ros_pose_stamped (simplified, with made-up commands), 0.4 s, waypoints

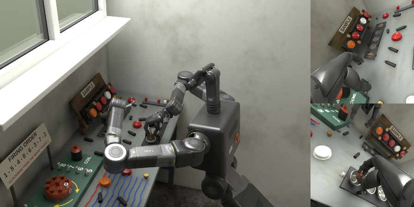R 394 -36 70, 8 2 -100, 97 22 8, 9, tips 15 34 124, 24 58 125, 6 59 125, -10 43 56, -22 42 51. L 540 122 154, 0 0 -100, -87 50 0, 74, tips 15 -2 124, 24 -91 125, 6 -91 125, -10 -40 66, -21 -39 60. Base. Camera -294 1261 1132, 39 -77 -51, -88 -47 2
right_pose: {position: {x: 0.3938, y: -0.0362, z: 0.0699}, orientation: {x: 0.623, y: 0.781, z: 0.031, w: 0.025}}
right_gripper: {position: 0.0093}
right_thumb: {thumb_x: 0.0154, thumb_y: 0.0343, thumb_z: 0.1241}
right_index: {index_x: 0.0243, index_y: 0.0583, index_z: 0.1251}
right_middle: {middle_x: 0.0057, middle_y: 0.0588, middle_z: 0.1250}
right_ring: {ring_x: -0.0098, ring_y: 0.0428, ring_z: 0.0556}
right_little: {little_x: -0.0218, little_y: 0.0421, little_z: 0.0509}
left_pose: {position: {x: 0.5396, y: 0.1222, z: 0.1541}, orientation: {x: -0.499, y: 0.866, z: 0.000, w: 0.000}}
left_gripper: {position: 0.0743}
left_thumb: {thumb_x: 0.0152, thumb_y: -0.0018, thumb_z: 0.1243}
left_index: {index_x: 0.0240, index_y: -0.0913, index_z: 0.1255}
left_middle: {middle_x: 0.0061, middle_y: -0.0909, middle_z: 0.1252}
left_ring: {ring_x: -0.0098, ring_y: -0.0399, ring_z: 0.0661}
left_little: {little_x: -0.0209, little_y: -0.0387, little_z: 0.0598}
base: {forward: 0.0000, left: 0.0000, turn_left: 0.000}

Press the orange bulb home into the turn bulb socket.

right_pose: {position: {x: 0.3938, y: -0.0362, z: 0.0599}, orientation: {x: 0.580, y: 0.814, z: 0.027, w: 0.021}}
right_gripper: {position: 0.0000}
right_thumb: {thumb_x: 0.0176, thumb_y: 0.0566, thumb_z: 0.1157}
right_index: {index_x: 0.0214, index_y: 0.0458, index_z: 0.1204}
right_middle: {middle_x: 0.0060, middle_y: 0.0475, middle_z: 0.1193}
right_ring: {ring_x: -0.0099, ring_y: 0.0430, ring_z: 0.0553}
right_little: {little_x: -0.0215, little_y: 0.0421, little_z: 0.0509}
left_pose: {position: {x: 0.5401, y: 0.1225, z: 0.1532}, orientation: {x: -0.499, y: 0.866, z: 0.000, w: 0.000}}
left_gripper: {position: 0.0745}
left_thumb: {thumb_x: 0.0144, thumb_y: -0.0017, thumb_z: 0.1243}
left_index: {index_x: 0.0240, index_y: -0.0915, index_z: 0.1255}
left_middle: {middle_x: 0.0061, middle_y: -0.0911, middle_z: 0.1252}
left_ring: {ring_x: -0.0099, ring_y: -0.0400, ring_z: 0.0660}
left_little: {little_x: -0.0206, little_y: -0.0386, little_z: 0.0598}
base: {forward: -0.0010, left: 0.0008, turn_left: 0.000}
